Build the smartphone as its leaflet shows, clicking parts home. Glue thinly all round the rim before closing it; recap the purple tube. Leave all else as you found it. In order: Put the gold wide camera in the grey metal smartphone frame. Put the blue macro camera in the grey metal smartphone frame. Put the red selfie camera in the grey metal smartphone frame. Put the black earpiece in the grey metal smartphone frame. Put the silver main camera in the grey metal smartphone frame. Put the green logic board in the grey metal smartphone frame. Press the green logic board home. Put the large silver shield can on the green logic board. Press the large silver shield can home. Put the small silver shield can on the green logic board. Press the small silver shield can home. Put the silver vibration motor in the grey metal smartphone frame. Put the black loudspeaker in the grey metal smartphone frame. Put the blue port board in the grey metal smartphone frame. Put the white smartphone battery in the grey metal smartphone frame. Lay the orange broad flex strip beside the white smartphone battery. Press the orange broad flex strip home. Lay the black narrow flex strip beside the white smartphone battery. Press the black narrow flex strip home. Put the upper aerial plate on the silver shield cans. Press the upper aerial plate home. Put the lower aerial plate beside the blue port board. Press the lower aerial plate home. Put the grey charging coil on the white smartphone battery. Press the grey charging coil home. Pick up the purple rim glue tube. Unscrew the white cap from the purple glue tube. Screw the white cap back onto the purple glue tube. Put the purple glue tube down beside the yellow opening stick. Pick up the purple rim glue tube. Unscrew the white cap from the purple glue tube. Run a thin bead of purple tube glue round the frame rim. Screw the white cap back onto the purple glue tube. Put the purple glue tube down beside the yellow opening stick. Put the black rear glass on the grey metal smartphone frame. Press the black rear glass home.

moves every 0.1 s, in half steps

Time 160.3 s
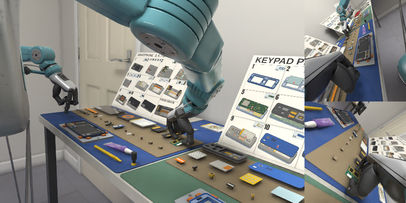C512 R524566419516598514448497585016t517525607i517567608m506543569e508491333 L422556466500600500403500526000t521455580i517452625m506456574e329500486

R500496500
R500478500 L493500509
R496458502 L488500517
R469452513498498502500 L484500520
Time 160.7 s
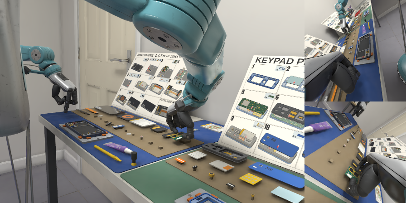C512 R523560419516598514448497585015t517525607i517567608m506543568e508488331 L421556468500600500403500526000t521455580i517452625m506456574e328498487

R438460527496496504500 L488500515
R413476537495494507500 L493500511
R402490542495494507500e505494532
R396500543495494507500e504500540
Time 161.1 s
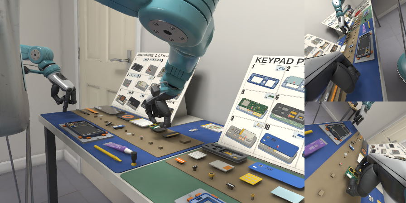C512 R505556426512599510444498583015t517525607i517567608m506543568e510486335 L419556470500600500403500525000t521455580i517452625m506456574e327496488

R398500543497496506500e501504544
R396500543495496507500
R396498543495494507500
R396500543495494507500
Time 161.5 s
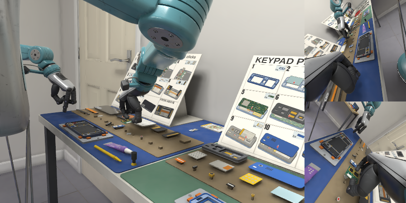C512 R482556435507599507441499581015t517525607i517567608m506543568e509488345 L419556470500600500403500526000t521455580i517452625m506456574e327496488

R398500543497494506500
R396498543497496506500
R396498543495496507500
R396500543495494507500
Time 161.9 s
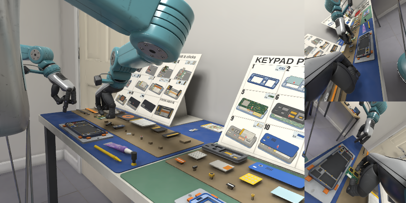C512 R461556444503600504439499579015t517525607i517567608m506543568e505492358 L419556470500600500403500526000t521455580i517452625m506456574e327496488

R400502543497494506500e465516572
R407510538497496506500
R423518532496496504500
R454530519
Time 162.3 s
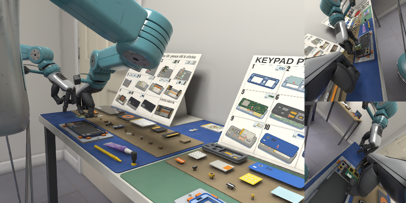C512 R442559451499600501436499577015t517525607i517567608m506543568e497496372 L419556470500600500403500526000t521455580i517452625m506456574e327496488

R483534506
R500524500
R502510500
hold
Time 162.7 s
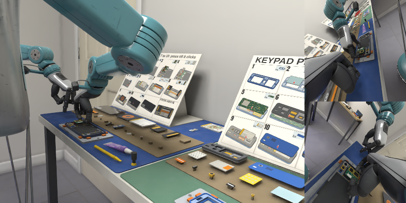C512 R442563451499600501436499577015t517525607i517567608m506543568e494499373 L419556469500600500403500526000t521455580i517452625m506456574e327496488

hold
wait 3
R500506498500502500500
R500510498500504498500
R500510498
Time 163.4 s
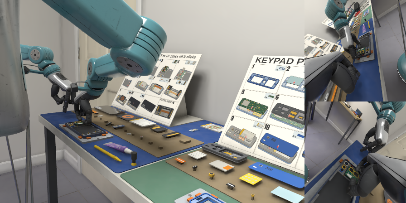C512 R442564451500600501437499578015t517525607i517567608m506543568e494500373 L419556470500600500403500526000t521455580i517452625m506456574e327496488

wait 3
Ri500499499
Rt501500500i500499500
Rt500499500i500501500
Rt500498500i500502500
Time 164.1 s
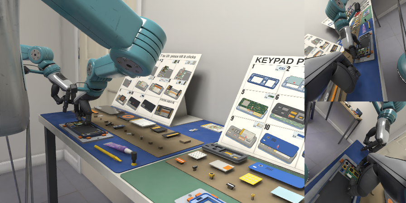C512 R442565451500600501437499578016t517525607i517568608m506543568e494500373 L419556470500600500403500526000t521455580i517452625m506456574e327496488

Rt499497500i499503500
Rt499497500i499504500m500500502
Rm500500504
Rm500500504
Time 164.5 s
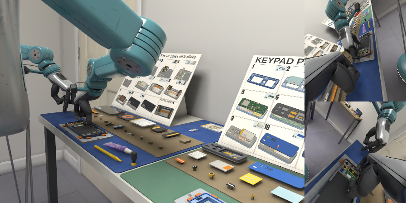C512 R442565451500600501437499578021t516521607i517571608m506543570e494500373 L419556470500600500403500526000t521455580i517452625m506456574e327496488

hold
Ri500502500
hold
hold
R498492500i500502500
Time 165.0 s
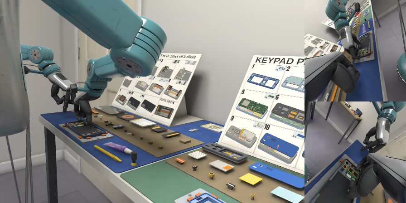C512 R442565451500600501437499578021t516521607i517571608m506543573e494500373 L419556469500600500403500526000t521455580i517452625m506456574e327496488

R498480500
R500472500
R502470500i500499500m500500501
R502476502i500499500
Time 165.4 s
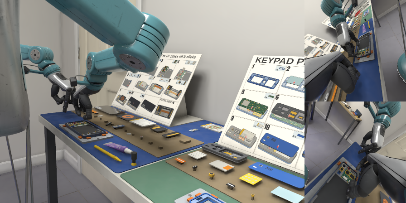C512 R442559451500600501437499578022t516521607i517573608m506543573e495498373 L419556470500600500403500526000t521455580i517452625m506456574e327496488

R500488502m500500501
R498496500
hold
hold
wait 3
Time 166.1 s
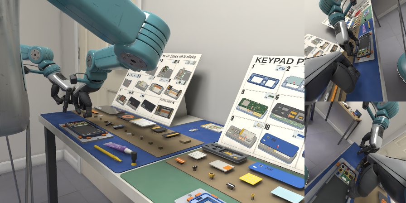C512 R442558451500600501437499578022t516521607i517572608m506543574e495497373 L419556470500600500403500526000t521455580i517452625m506456574e327496488

R507498489500508500500
R514494476500516500500 L502500498
R520492460500526500500 L513500487500502500500
R525492451500532500500 L526500475500504500500
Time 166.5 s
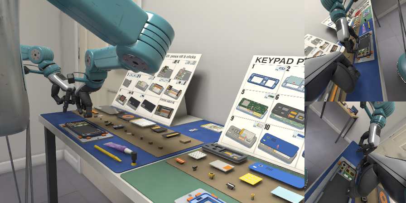C512 R444557446500600501446499584022t516521607i517572608m506543574e498498367 L420556469500600500403500526000t521455580i517452625m506456574e327497488

R529490447500536500500 L542500463500506500500
R530488445498538500500 L553502452500508500500
R530488443498538500500 L563502445500510500500
R530488443500538500500 L563502445500510500500
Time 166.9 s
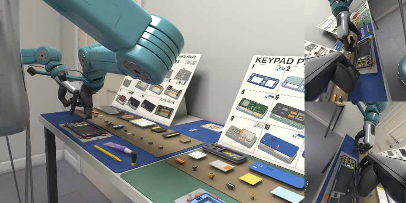C512 R450555435500600500470500595022t516521607i517572608m506543574e500502352 L431557459500600500405500531000t521455580i517452625m506456574e338509484

R527490447500536500500 L554502454500508498500
R523494453498532500500e501506452 L540504464500506498500
R515510470498520500500e499504468 L524514479
R507522485500510500500e496508482 L511522491
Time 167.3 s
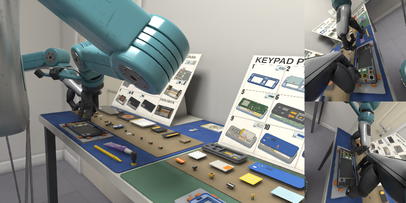C512 R455554426500600500492500600022t516521607i517572608m506543574e500504341 L440558452500600500407500536000t521455580i517452625m506456574e349516480

R502520496e495508492 L504522498
L500518500
L500514500
L498516500
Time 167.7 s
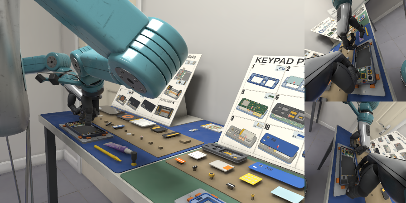C512 R456556425500600501493499600022t516521607i517572608m506543574e499505340 L441561451501600500407501536000t521455580i517453624m506456574e349517479

L496518500
L494520501
L494520501500500504500i499496501
L494516501
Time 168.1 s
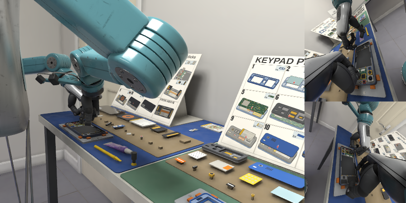C512 R456556425500600501493499600022t516521607i517572608m506543574e499505340 L441562451502600500407502536000t521456580i518455624m506456574e349517479

L494502501
L492486503
L490472505i499496501
L483468514500498500500i500497501
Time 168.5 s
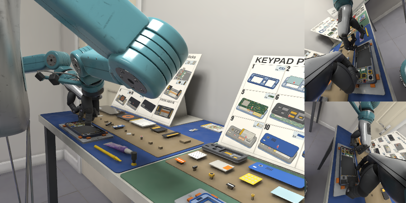C512 R456556425500600501493499600022t516521607i517572608m506543574e499505341 L440559452500600500407500536000t521456580i517454624m506456574e348517480

L463478530500494500500i500498501
L444492546500490500500
L437500551500488500500
L441500546500490500500
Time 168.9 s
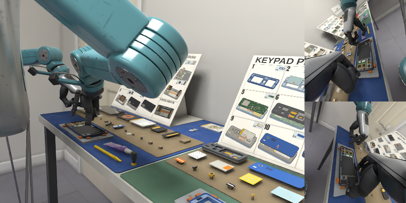C512 R456556425500600501493499600022t516521607i517572608m506543574e499505340 L430556460500600500404500530000t521456580i517452625m506456574e337508484

L456500537500494500500
L468500525500496500500
L483502514
L494500505
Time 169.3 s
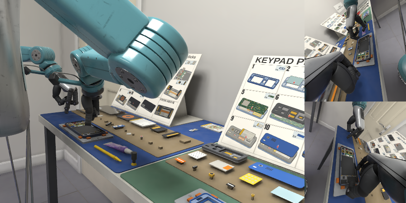C512 R456556425500600501493499600022t516521607i517572608m506543574e499505340 L422556465501600500404501526000t521456580i517452625m506456574e329500487

hold
hold
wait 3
R497494510 L511502511497500494500
R492488523 L525504524495502486500
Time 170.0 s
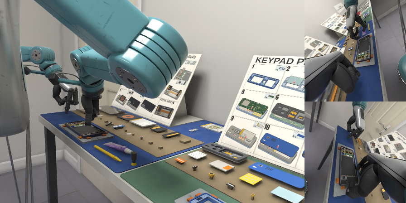C512 R455556426500600501493499600022t516521607i517572608m506543574e499505341 L423556466502600499404502526000t521456580i517452625m506456574e329500487

R489488533 L538506538492504481500
R489492533498500500500 L547508545491506475500
R492504523 L554508551491506469500
R497514508 L558508554489506467500e526516501
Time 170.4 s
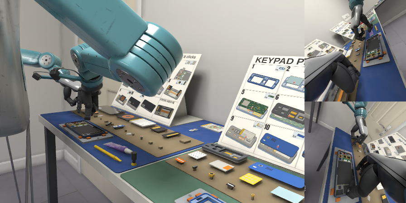C512 R453554432500600500493500600022t516521607i517572608m506543574e498506348 L433558475519598493407520530000t521456580i517452625m506456574e332500489

R500514500 L558508556489506467500e533532492
L558508554491504469500
L549508547493504473500
L538508534494504477500
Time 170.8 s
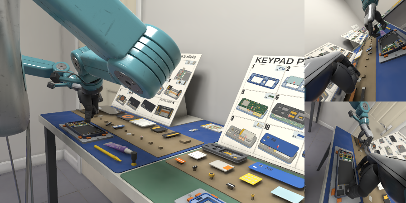C512 R453556432500600500493500600022t516521607i517572608m506543574e498506348 L445559486539591485414542530000t521456580i517452625m506456574e340508486

L522516520497502486500
L509522509499500494500
L502520504
L500514500
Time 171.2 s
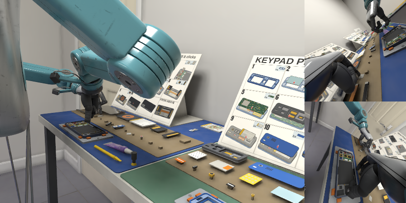C512 R453556432500600500493500600022t516521607i517572608m506543574e498506348 L448563489545588483418548530000t521456580i517452625m506456574e344513482

L500508498
L500504498
L502504496
L503502494i500501500
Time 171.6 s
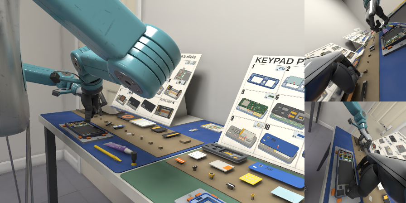C512 R453556432500600500493500600022t516521607i517572608m506543574e498506348 L449564488545588483418548530000t521456580i517452625m506456574e345514482

L505502493
L507502493
L507502491
L505502491
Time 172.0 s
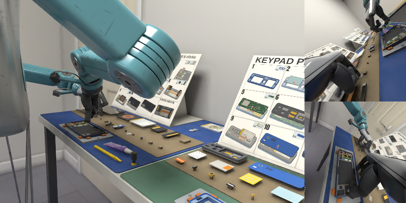C512 R453556432500600500493500600022t516521607i517572608m506543574e498506348 L450564487545588483418548531000t521456580i518453624m506456574e345514482

L504504496i499500500
L502502498
L502496500i499499500
L500486500
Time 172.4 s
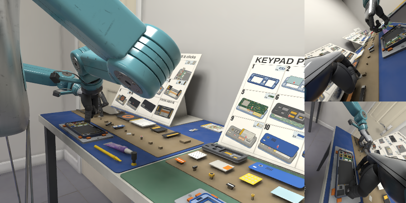C512 R453556432500600500493500600022t516521607i517572608m506543574e498506348 L450563486545588483418548530000t521456580i517453624m506456574e345514482

L496476498500500502500
L489472493503500506500i500498501
L474478481505498514500i500498501
L459486470506496523500
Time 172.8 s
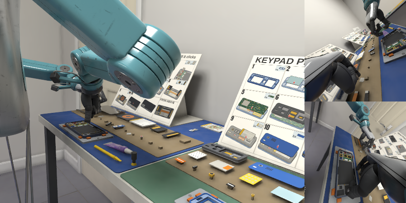C512 R453556432500600500493500600022t516521607i517572608m506543574e498506348 L447559484540590485415543531000t521456580i517453624m506456574e341509485

L446492461509494529500
L442492460509494531500
L441492458509494531500
L443494458509494531500
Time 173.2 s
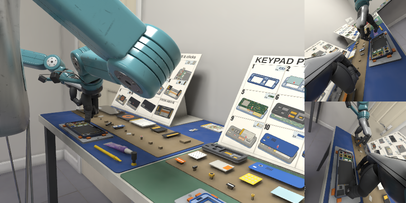C512 R453556432500600500493500600022t516521607i517572608m506543574e498506348 L435557476520598493407522529000t521456580i518452625m506456574e334499490

L448494463509494527500
L452496469507494525500
L463496478506496519500
L476496484505496514500
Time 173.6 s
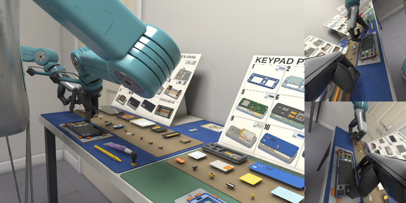C512 R453556432500600500493500600022t516521607i517572608m506543574e498506348 L425556470503600499404503526000t521456580i518452625m506456574e331497490

L489498491503498508500
hold
hold
hold
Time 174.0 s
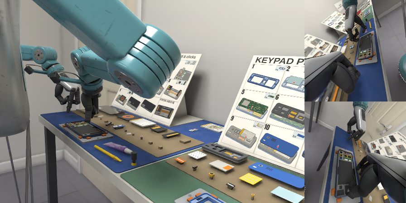C512 R453556432500600500493500600022t516521607i517572608m506543574e498506348 L423556469500600500403500525000t521456580i518452625m506456574e331497490

hold
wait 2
L511502509497502494500
L524504520495504486500
L537506530492504479500
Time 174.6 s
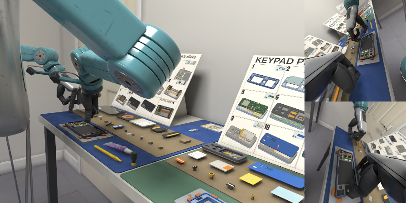C512 R453556432500600500493500600022t516521607i517572608m506543574e498506348 L426557470504600498404504527000t521456580i518452625m506456574e331497490

L548506535491506473500
L555508541491506469500
L559508544489506467500
L559508546489506467500
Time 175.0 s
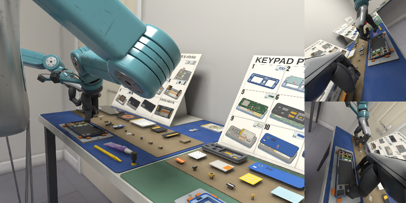C512 R453556432500600500493500600022t516521607i517572608m506543574e498506348 L437558478525596490408526530000t521456580i518452625m506456574e335499491

L557508546491506469500
L548508537493504473500
L537510528494504477500
L524516516497502486500
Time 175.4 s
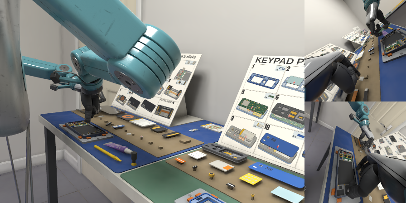C512 R453556432500600500493500600022t516521607i517572608m506543574e498506348 L448559486542589483416546531000t521456580i518452625m506456574e342509486

L511522507499502494500
L504520502
L500514500
L500508500
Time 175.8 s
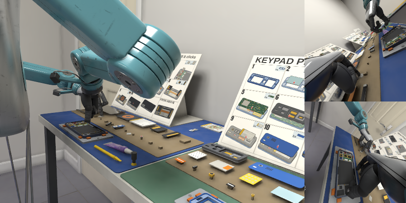C512 R453556432500600500493500600022t516521607i517572608m506543574e498506348 L450563487545588483418548531000t521456580i518452625m506456574e345512484

hold
L502502498
L503502494
L505502491
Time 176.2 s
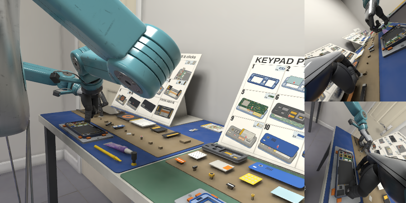C512 R453556432500600500493500600022t516521607i517572608m506543574e498506348 L450564487545588483418548531000t521456580i518452625m506456574e345512484

L507502491i499500500
L507502493
L505502493
L504502496
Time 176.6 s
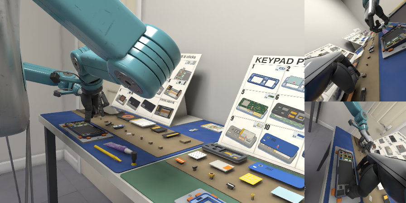C512 R453556432500600500493500600022t516521607i517572608m506543574e498506348 L451564485545588483418548531000t521456580i517452625m506456574e346513484

hold
L500496498
L500488498
L496476496500498502500
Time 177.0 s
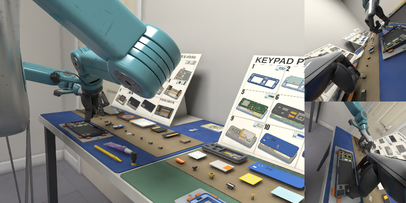C512 R453556432500600500493500600022t516521607i517572608m506543574e498506348 L451563485544588483418548531000t521456580i517452625m506456574e346512484

L489470493503498506500
L472476485505498514500
L455488473506496521500
L444492466509494527500
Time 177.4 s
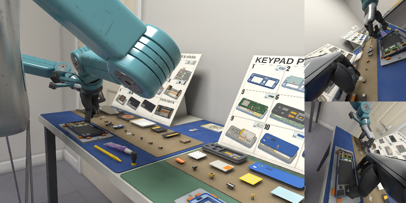C512 R453556432500600500493500600022t516521607i517572608m506543574e498506348 L446558482536592487413539531000t521456580i517452625m506456574e340504489

L440492462509494531500
L440492460509494531500
L440494462509494531500
L444494468509494529500
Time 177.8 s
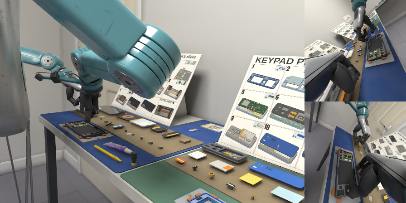C512 R453556432500600500493500600022t516521607i517572608m506543574e498506348 L432557474516599495406517529000t521456580i517452625m506456574e334496492

L453494473509494525500
L463496478506496519500
L474498485503496514500
L487500493501498508500
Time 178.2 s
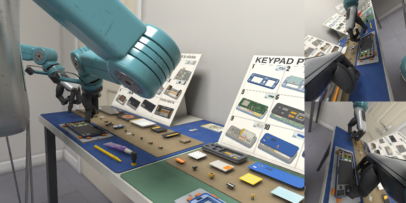C512 R453556432500600500493500600022t516521607i517572608m506543574e498506348 L424556469501600500403502526000t521456580i517452625m506456574e331494492

hold
hold
hold
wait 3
Lt500500503i500497501
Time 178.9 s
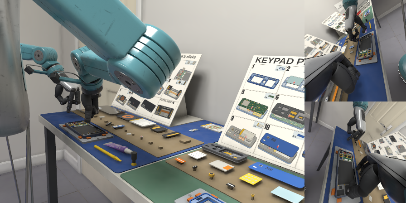C512 R453556432500600500493500600022t516521607i517572608m506543574e498506348 L423556469500600499403500526000t521456580i517452625m506456574e331494492

Lt499501516i498483504
Lt497518537i497463503
Lt495546541i498454500
Lt496552527i500458496
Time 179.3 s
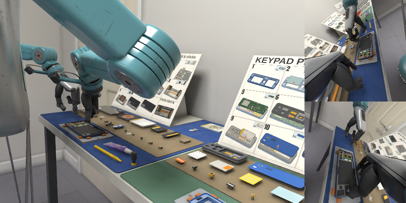C512 R453556432500600500493500600022t516521607i517572608m506543574e498506348 L423556469500600499403500526032t517482623i515414628m506456574e331494492

Lt498540508
Lt499519497
hold
hold
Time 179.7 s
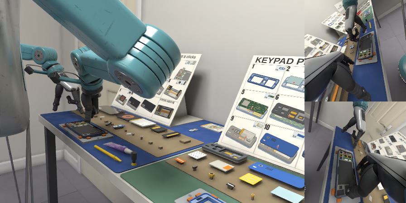C512 R453556432500600500493500600022t516521607i517572608m506543574e498506348 L423556469500600499403500526070t515511623i515396624m506456574e331494492

hold
Rt504503501i500503502m500500502 Lt500501500
Rt526516503i499518508m499503518
Rt544535496i501546505m498528545
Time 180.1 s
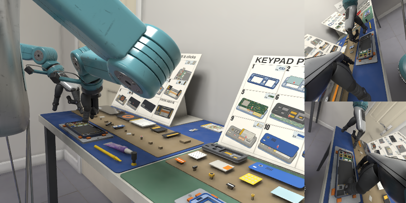C512 R453556432500600500493500600020t531529610i516583614m506543585e498506348 L423556469500600499403500526071t515512623i515396624m506456574e331494492

Rt546552482i504557494m497579544
Rt525560469i508550481m499599515
Rt498553468i509527483m500583482
Rt489532480i507511490
